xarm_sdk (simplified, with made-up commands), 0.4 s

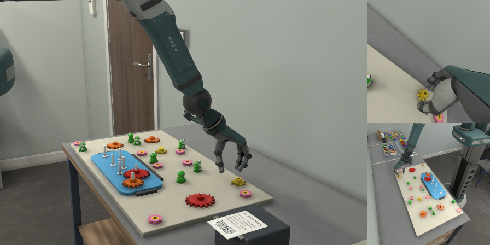R 704 30 66, -1 0 -100, 100 2 -1, 38, tips 15 20 125, 24 73 126, 7 74 125. Base. Camera 212 -945 503, 32 91 -27, 94 -34 0
arm.set_servo_cartesian([703.7, 29.7, 65.7, -179.6, 0.1, 91.4])
arm.set_gripper_position(340)
arm.move_thumb(15.3, 20.0, 124.5)
arm.move_index(23.6, 73.1, 125.5)
arm.move_middle(6.9, 73.7, 125.3)
base.move(0.0, 0.0, 0.0)

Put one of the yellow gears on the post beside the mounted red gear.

arm.set_servo_cartesian([723.8, 19.3, 58.0, -180.1, 0.2, 90.9])
arm.move_thumb(15.5, 19.7, 124.1)
arm.move_index(23.5, 73.2, 125.5)
arm.move_middle(6.9, 74.3, 125.2)
